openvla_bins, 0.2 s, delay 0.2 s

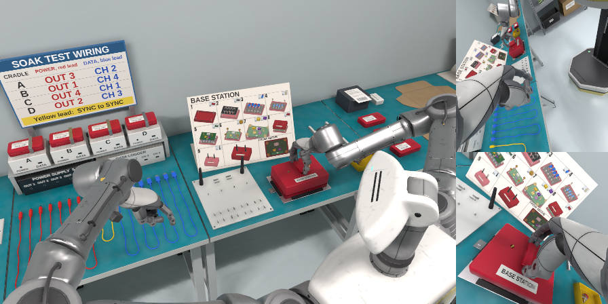R 266 49 1349, 1 76 65, -36 -60 72, 56, tips 13 14 134, 25 85 135, 7 86 135, -11 47 60. L -214 202 954, -11 81 58, -80 28 -53, 0, tips 27 -85 102, 31 -119 131, 6 -44 70, -11 -41 63. Base. Camera 998, -1 -76 -65

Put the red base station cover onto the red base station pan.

128 128 129 128 128 128 100 128 128 128 128 128 128 128 128 128 128 128 128 128 128 128 128 128 128 0 128 128 128 128 128 128 128 128 128 128 128 128 128 128 128
